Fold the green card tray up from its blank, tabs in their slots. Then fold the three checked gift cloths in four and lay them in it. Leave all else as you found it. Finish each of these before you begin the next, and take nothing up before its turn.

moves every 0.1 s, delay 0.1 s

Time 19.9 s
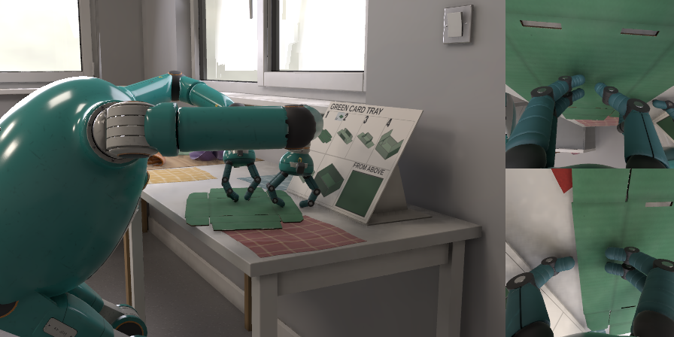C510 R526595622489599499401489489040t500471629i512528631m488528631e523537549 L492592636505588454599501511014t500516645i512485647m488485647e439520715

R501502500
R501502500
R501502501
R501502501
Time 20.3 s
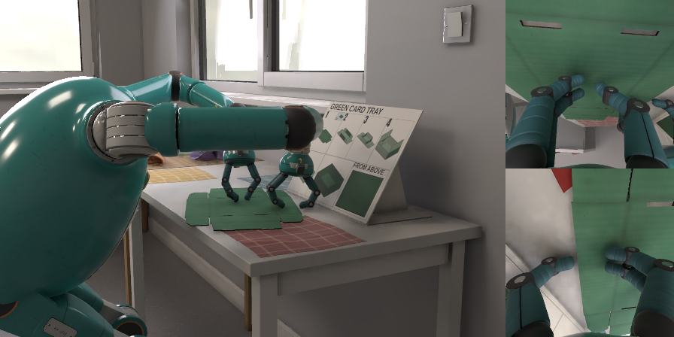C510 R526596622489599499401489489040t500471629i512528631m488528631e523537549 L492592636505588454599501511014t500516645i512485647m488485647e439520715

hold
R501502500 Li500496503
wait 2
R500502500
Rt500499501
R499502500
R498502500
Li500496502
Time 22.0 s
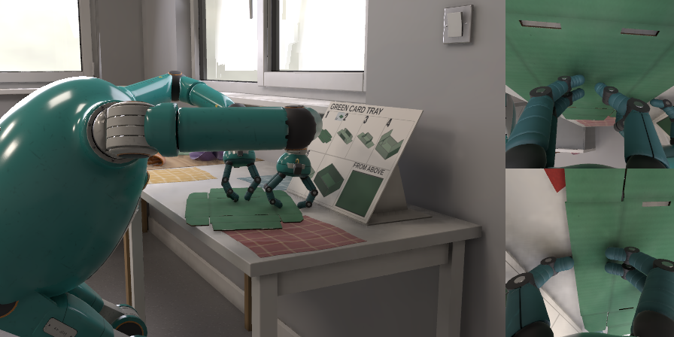C510 R525596621490599499401490489041t500470630i512528631m488528631e523537548 L492592636505588453599500511014t500516645i512485646m488485647e439520715

hold
hold
Li500497504
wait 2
Rt500502500
R499502500
hold
Li500496503
hold
R498502500
Rt500503499
R499501500
hold
R499500500
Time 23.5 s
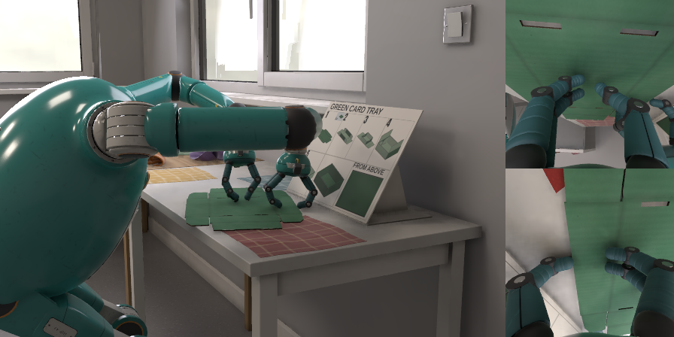C510 R525595621490599499401490489041t500470630i512528631m488528631e523537548 L492592636505588454599501511014t500516645i512485647m488485647e439520715

hold
R499499500t500504499
hold
R499498501 Li500497502
Rt500505498
R499498501
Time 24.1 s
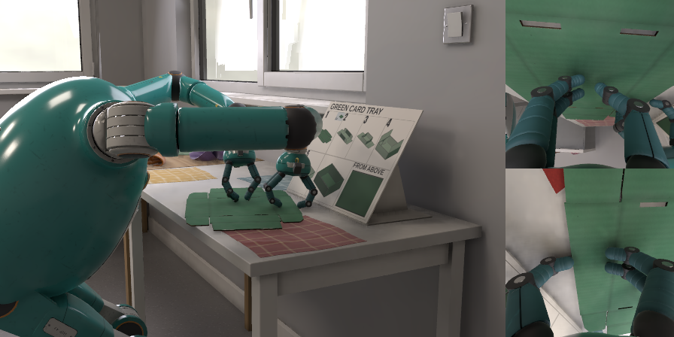C510 R525595621489599499401489489041t500470630i512528631m488528631e523537548 L492592636505588454599501511014t500516645i512485647m488485647e439520715

hold
R498498501
Rt500505497
R499498501t500506497
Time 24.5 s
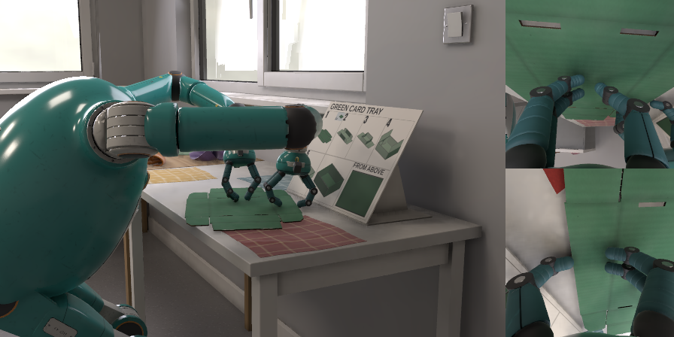C510 R525594621489599499401489489041t500470630i512528631m488528631e523536548 L492592636505588453599501511014t500516645i512484646m488485647e439520715

R499498501
hold
R498498501
hold
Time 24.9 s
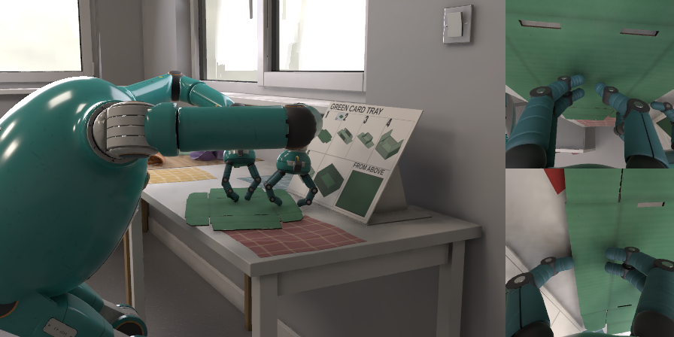C510 R525594621489599499401489489041t500470630i512528631m488528631e523536548 L492592636505588453599501511014t500516645i512484646m488485647e439520715

Rt500506497
hold
hold
R499498501 Li500498503
R498497501500499500500t500506497
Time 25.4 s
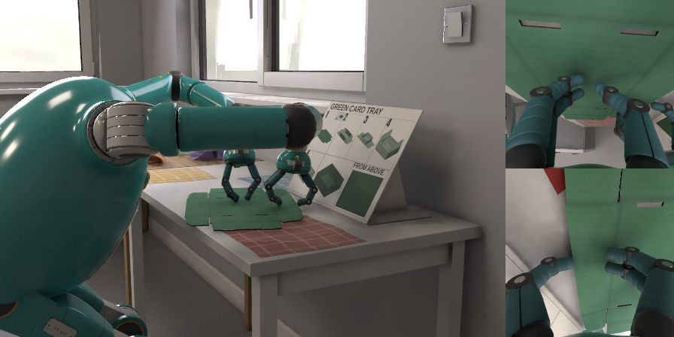C510 R525594621489599499401489489040t500470630i512528631m488528631e523536548 L492592636505588453599501511014t500516645i512484646m488485647e439520715

R497495501500499499500
R497495501
R497495501500500499500t500506498
R499495500t500499501
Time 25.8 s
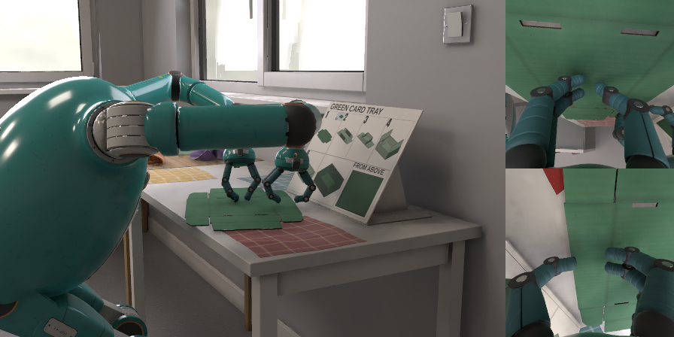C510 R524592621490600498401490488036t500475627i512528631m488528631e523535548 L492592636505588454599501511014t500516645i512485646m488485647e439520715

R499496500500500499500t500496502
R498497500500500499500t500495502
R498497500500500499500
R498497500500500499500
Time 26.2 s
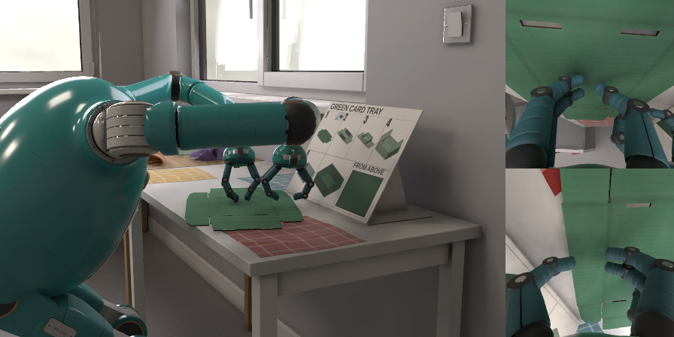C510 R523590621492600499401492489039t500472629i512528631m488528631e523534548 L492592636505588453599501511014t500516645i512485646m488485647e439520715

R497497500500500499500
R497497500500500499500
R498498500
hold
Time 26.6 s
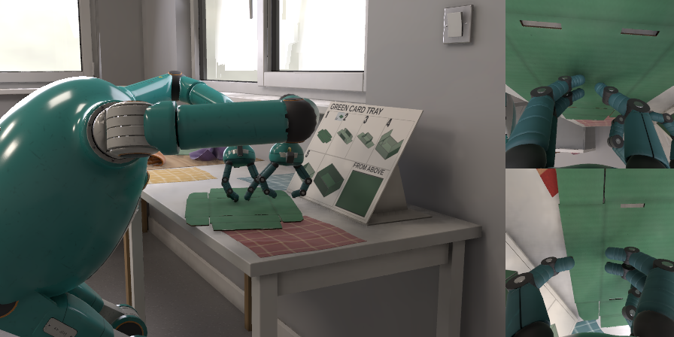C510 R521588621494600499401494489040t500471629i512528631m488528631e523533548 L492592636505588454599501511014t500516645i512485646m488485647e439520715

R500500500500500500500
hold
hold
Li500497504
R499501500500500499500
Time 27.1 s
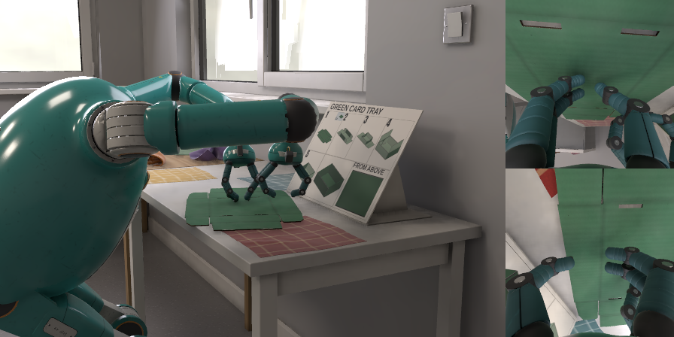C510 R521588621494600499401494489040t500471629i512528631m488528631e523533547 L492592636505588454599501511014t500516645i512485646m488485647e439520715

R497500500
R497499500500500499500 Li500496503
R497499500 L501510500
R497500500500500499500
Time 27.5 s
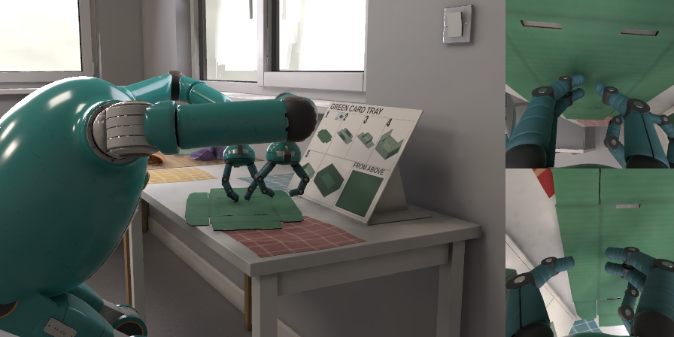C510 R520588621496600499401496489040t500471629i512528631m488528631e523532547 L492592636505588454599501511014t500516645i512485647m488485647e439520715

R497500500
R497500500500500499500
R496500500
R496500500500500499500 Li500496502
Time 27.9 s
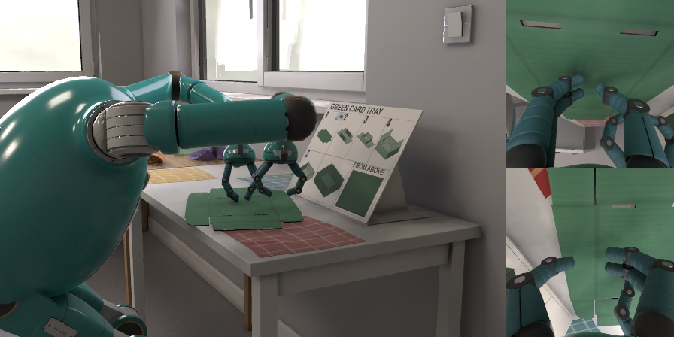C510 R518587621497600499401497489040t500471629i512528631m488528631e523532547 L492592636505588454599501511014t500516645i512485647m488485647e439520715

R497500500
R497500499500500499500
R497500499
hold
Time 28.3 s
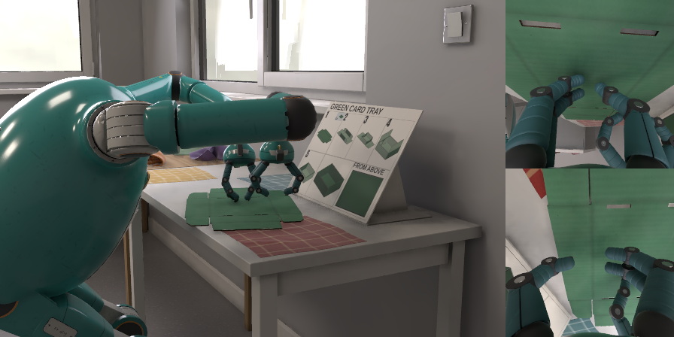C510 R516587620499600499401499489040t500471629i512528631m488528631e523532547 L492592636505588454599500511014t500516645i512485646m488485647e439520715

hold
R501501501
Li500497503
L501510501
L501512501
L500513501
hold
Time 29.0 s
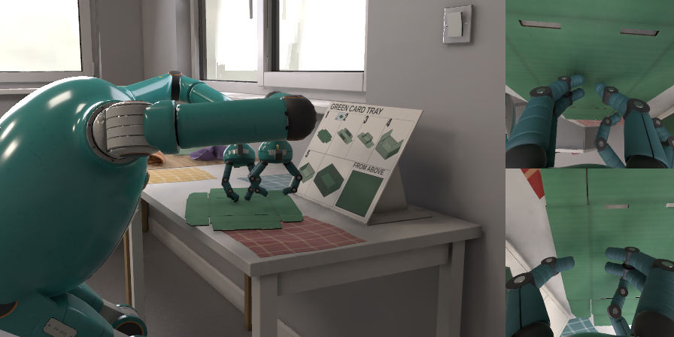C510 R516587620499600499401499489040t500471629i512528631m488528631e523532547 L492592636505588453599500511014t500516645i512485646m488485647e439520715

L501513501
L501514501
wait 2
R505501501 Li500496504
R508501501
R510502502500500501500
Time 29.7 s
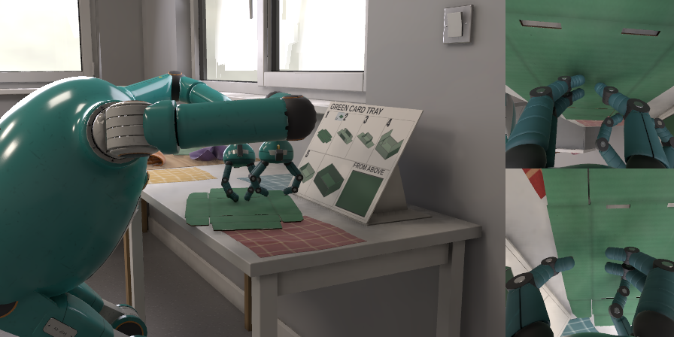C510 R516587621499600499401499489040t500471629i512528631m488528631e523532547 L492592636505588454599501511014t500516645i512485646m488485647e439520715

R512503502500500502500
R512504502 Li500496505
R511505503500500502500
R511506503
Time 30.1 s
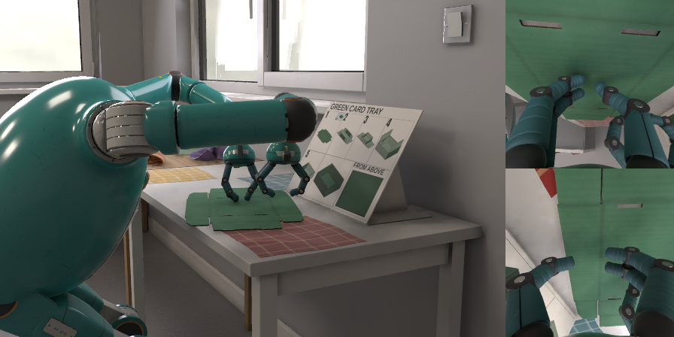C510 R521588621497600499401497489040t500471629i512528631m488528631e523533547 L492592636505588454599501511014t500516645i512485646m488485647e439520715

R510507503501500501500
R508507502501500501500
R507508502500500502500
R506509502 Li500495505
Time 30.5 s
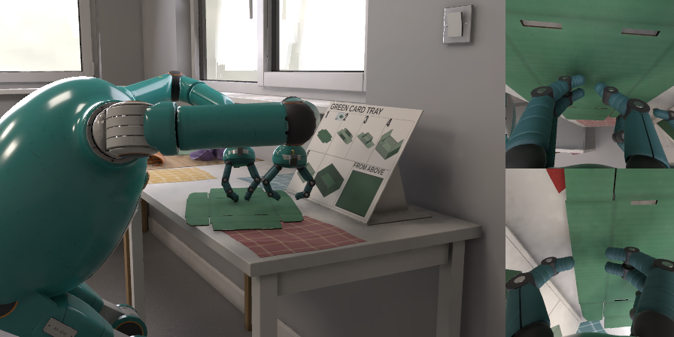C510 R524590622495600500401495489040t500471629i512528631m488528631e523534548 L492592636505588454599501511014t500516645i512485646m488485647e439520715

R505510502499500502500
R504509502
R503508501 L501514501
R502505500 Li500494504
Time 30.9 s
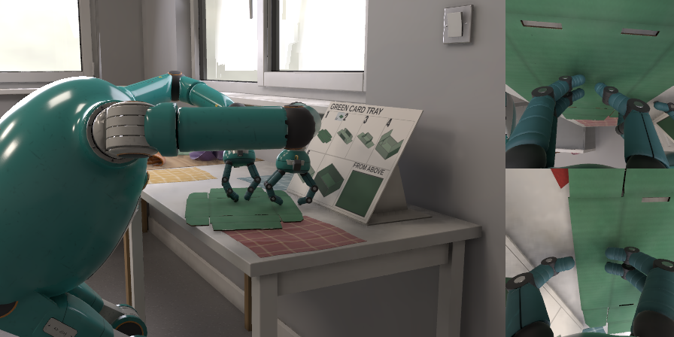C510 R525594623493600499401493489040t500471629i512528631m488528631e522537549 L492592636505588454599501511014t500516645i512485647m488485647e439520715

hold
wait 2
R501502501
hold
R501503501
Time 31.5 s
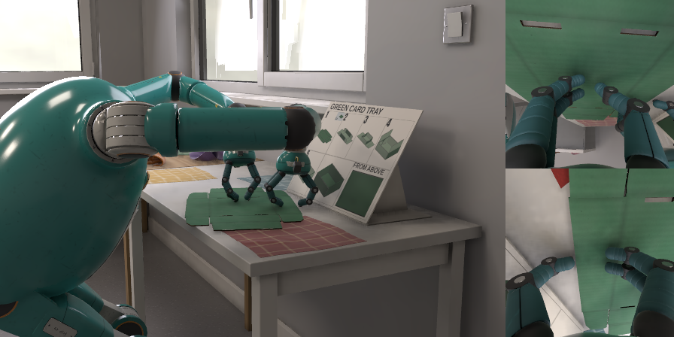C510 R526595623493600499401493489040t500471629i512528631m488528631e522537549 L492592636505588454599501511014t500516645i512485647m488485647e439520715

Li500494503
R501502500
R501502500
R501503500
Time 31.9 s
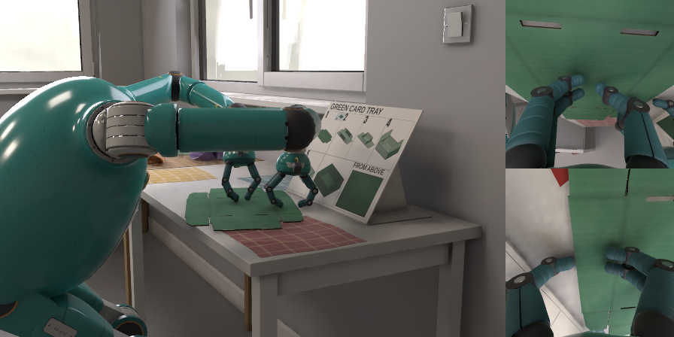C510 R526595623493600499401493489040t500471629i512528631m488528631e522538549 L492592636505588454599501511014t500516645i512485646m488485647e439520715

hold
hold
hold
R500501500
R497501500
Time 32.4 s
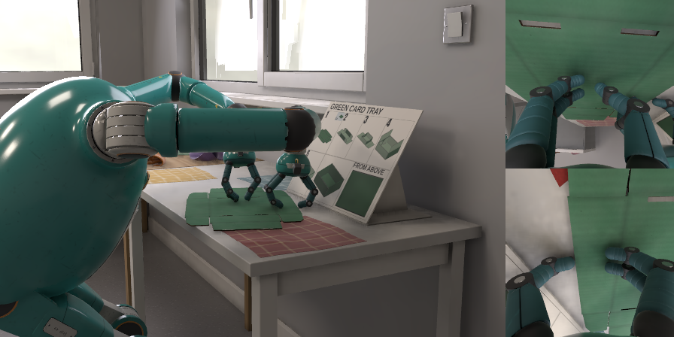C510 R525596623493600499401493489040t500471629i512528631m488528631e522538549 L492592636505588454599500511014t500516645i512485646m488485647e439520715

R495501500
R494501500 Li500495505
R494501500500500501500
Rt500504499
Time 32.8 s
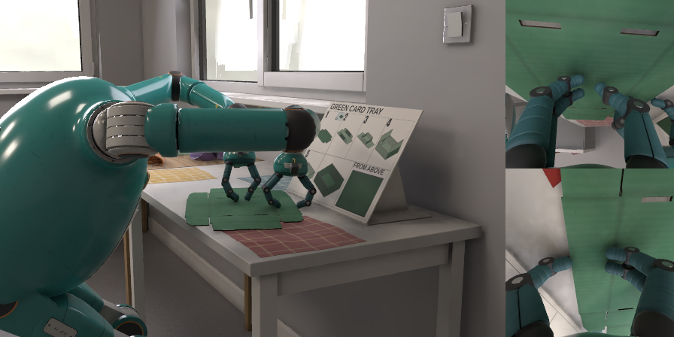C510 R524596622493600499401493489044t500467630i512528631m488528631e522538549 L492592636505588454599501511014t500516645i512485646m488485647e439520715

R497502500500500501500t500506499
R497503500t500507499
R496503500t500509498
Rt500510498
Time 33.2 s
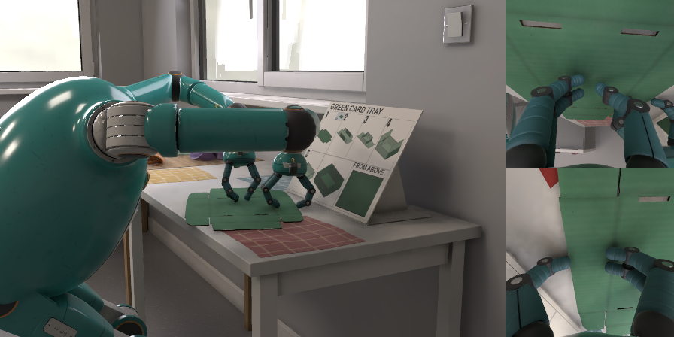C510 R523595622493600500401493489045t500466631i512528631m488528631e523538548 L492592636505588454599501511014t500516645i512485647m488485647e439520715

Rt500511497
Rt500512497 Li500494504
Rt500513497
Rt500513496
Rt500514496
Rt500514496 Li500495504
Rt500515495
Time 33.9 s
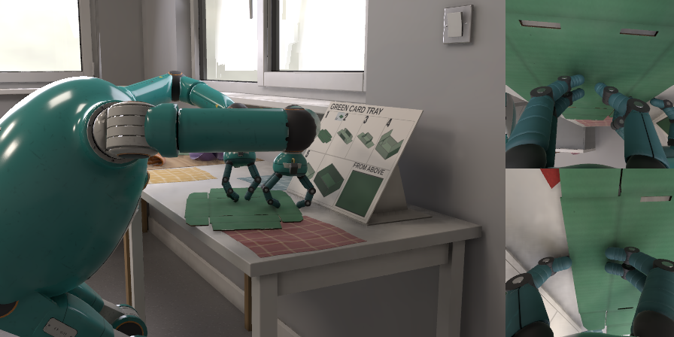C510 R524595622494600500401494490043t500467631i512528631m488528631e523538548 L492592636505588454599501511015t500516645i512484647m488485647e439520715

hold
Rt500515494
Rt500515494
R494502501t500515494 Li500496504
R494501501t500515494
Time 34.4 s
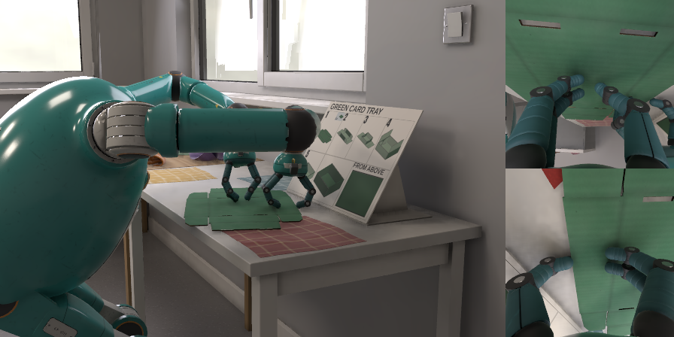C510 R524596622494600500401494490042t500469630i512528631m488528631e523538548 L492592636504588454599501511015t500516645i512484647m488485647e439520715

R495500501
R495499502
R495499502t500515493 L501513501i500497503
R494498502
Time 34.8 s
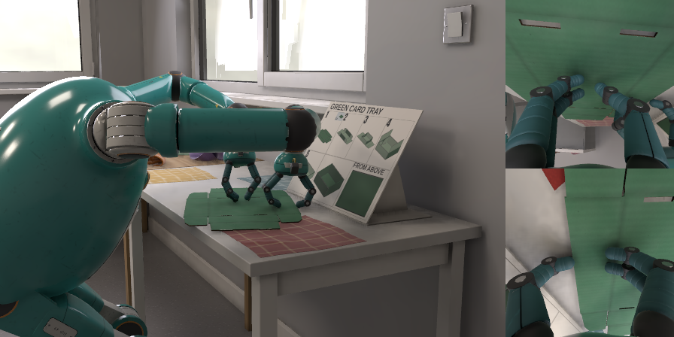C510 R524595622493600499401493490040t500471630i512528631m488528631e523538548 L492592636504588453599501511015t500516645i512484647m488485647e439520715

R494498502t500514493
R494498502 Li500499503
R495498502
R495498502t500512494
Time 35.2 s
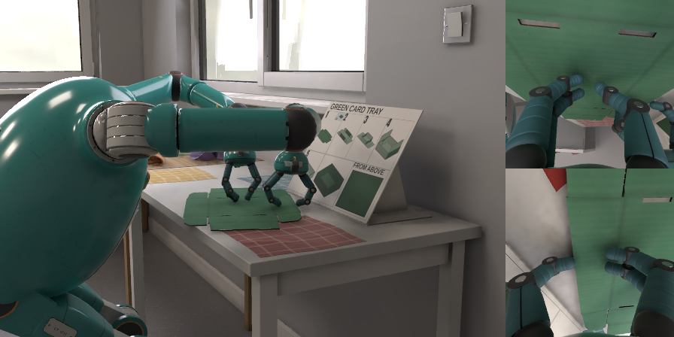C510 R524594622493600499401493490039t500472629i512528631m488528631e523537548 L492592636504588454599501511015t500516645i512483647m488485647e439520715

R494498502 Li500500503
R494498502
Li500501503
Rt500511495
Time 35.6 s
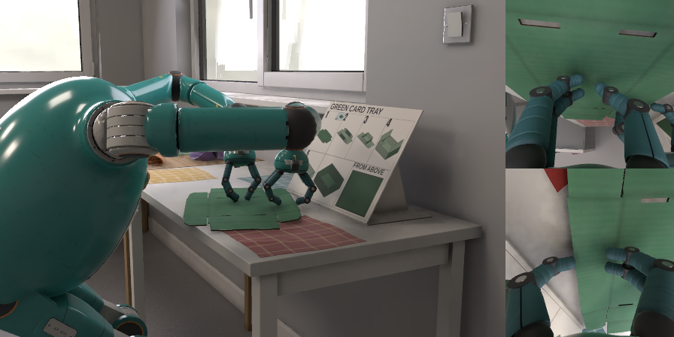C510 R524593622493600499401493490038t500473629i512528631m488528631e523537548 L492592636504588454599501511015t500516645i512483647m488485647e439520715

hold
Rt500510495 Li500501502
hold
R494498502500499500500 Li500502502
R494497502500499499500t500509495
R494497502500499499500
R494497502500499499500
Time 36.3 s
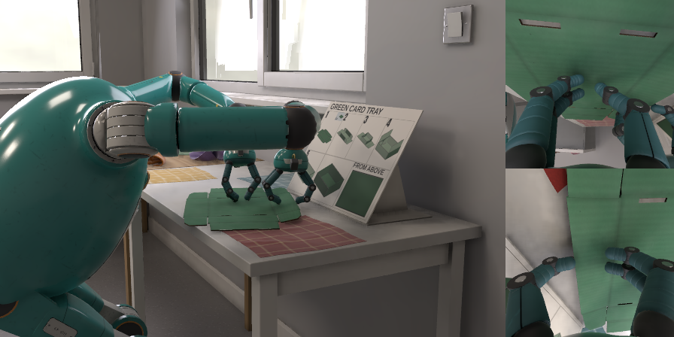C510 R524593622494600499401494490039t500472629i512528631m488528631e523536548 L492592636504588454599501511015t500516645i512484647m488485647e439520715

R495497502501498499500
R495497502501498498500 Li500503502
R494497502t500509496
R494496502500499499500
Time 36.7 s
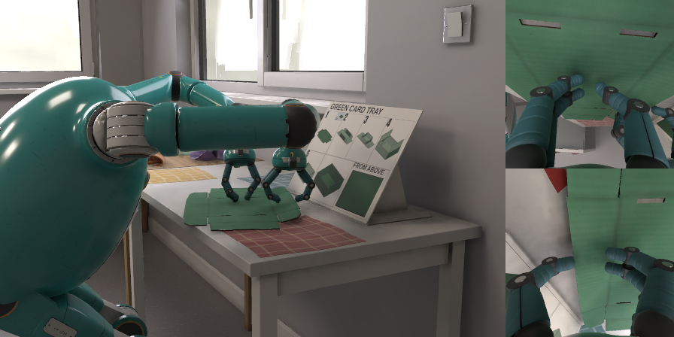C510 R524592622497600500401497490039t500472629i512528631m488528631e523536548 L492592636504588454599501511015t500516645i512484647m488485647e439520715

R495496502500499499500
R496498502500499499500t500507497 Li500503501
Rt500495502
Rt500492503 L502514501
